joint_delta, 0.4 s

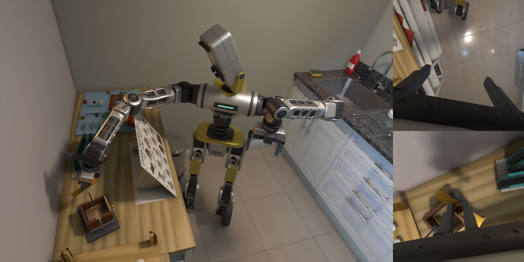R joints 102 43 -117 45 -92 77 76, 583 -515 166, 10 -36 -93, -96 -28 0, 18. L joints 132 45 -102 108 -56 99 -117, 364 176 345, 0 0 -100, 0 100 0, 110. Torso joints 476. Base. Camera 1127 -7 1047, -75 -9 -66, -19 98 8

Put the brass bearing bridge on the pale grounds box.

R502504500503499499499482 L500498500500501500502500 B500500550
